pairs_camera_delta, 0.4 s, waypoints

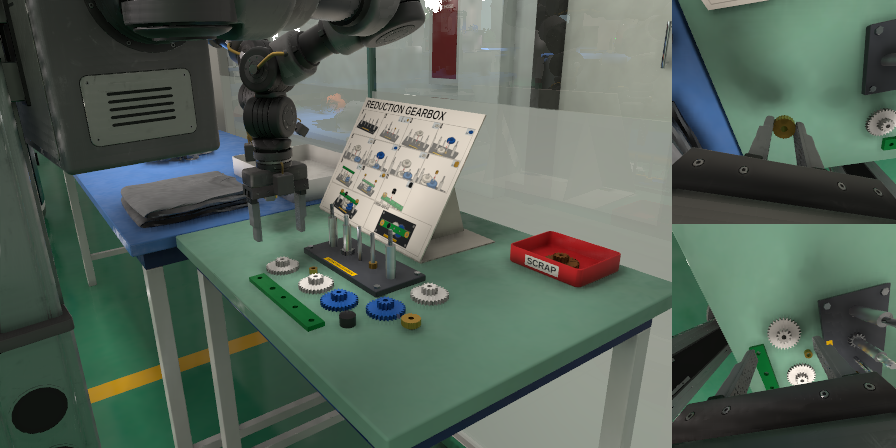R -106 10 1005, 4 94 33, 86 -20 47, 77. L -147 -69 1192, 5 94 33, 14 32 -94, 28. Base. Camera 1220, -5 -94 -33

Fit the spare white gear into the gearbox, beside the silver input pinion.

R: position x=+4 y=+62 z=+19 rotation rx=+0.4 ry=-1.1 rz=-0.5 | L: position x=+1 y=-1 z=-1 rotation rx=+0.0 ry=-0.1 rz=+0.1 grip=-28 | base forward=+0 left=+0 turn_left=+0.0
